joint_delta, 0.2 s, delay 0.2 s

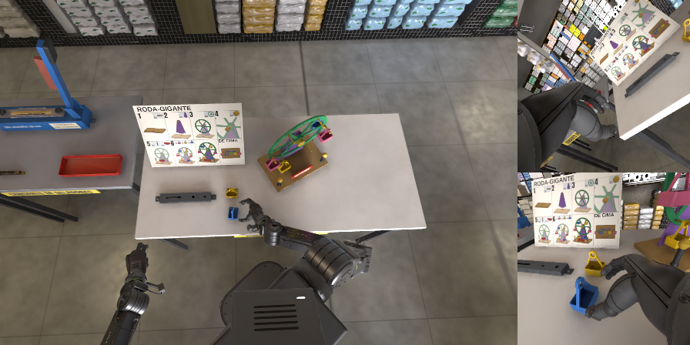R joints -22 30 -23 113 -32 -40 121, 401 -195 56, 52 48 -71, 68 -74 0, 60, tips 13 3 105, 20 75 105, 6 76 106, -8 33 55, -18 32 50. L joints 38 62 -72 115 4 -30 56, 496 178 161, 37 -10 -93, -78 51 -36, 28, tips 13 -19 104, 20 -59 105, 5 -60 105, -8 -34 55, -18 -32 50. Torso joints 813. Base. Camera 158 -58 1228, 26 -25 -93, -67 -74 1

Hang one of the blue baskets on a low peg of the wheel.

R560430480394462534501501t500500500i499500500m500500500r500500500l500500500 L500500500500500500500499t500500500i500500500r500500500l499500500
